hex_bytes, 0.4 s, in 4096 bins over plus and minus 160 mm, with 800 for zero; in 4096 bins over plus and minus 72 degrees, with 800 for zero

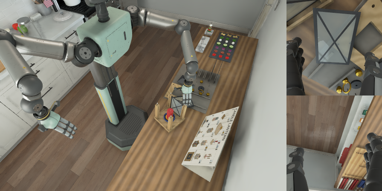R -465 765 381, 1 100 0, 99 -1 -17, 126, tips 0 -75 145, 23 74 147, 0 74 147, -23 74 147. L 251 1094 804, -6 100 -1, -13 0 99, 126, tips 0 76 145, 23 -73 147, 0 -74 147, -23 -74 147. Base. Camera 1188, -5 80 60, 100 6 0

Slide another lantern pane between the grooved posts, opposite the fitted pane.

80080080080080080000080080080080080080080080080080080080080F80B928809820800000800800800800800800800800800800800800800800800
